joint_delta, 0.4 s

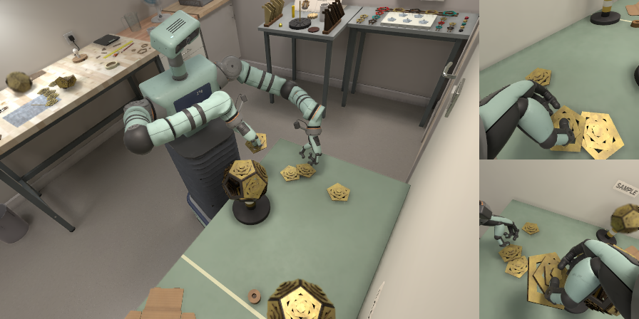R joints 112 44 -78 109 -128 86 -95, 472 42 236, -12 36 -92, 97 -13 -18, 8, tips 14 24 90, 15 53 91, 5 37 56. L joints 49 48 -25 89 95 -87 69, 577 200 77, -25 -49 -83, -96 3 27, 11, tips 14 -23 90, 15 -56 91, 6 -37 62. Torso joints 218. Base. Camera 1068 -371 927, -60 33 -73, 62 77 -16

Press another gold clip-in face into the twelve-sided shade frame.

R500500500499500500500496t500502499i500497499m500500501 L464517487596326544416502t500502500i500499500m500500500 B500500500
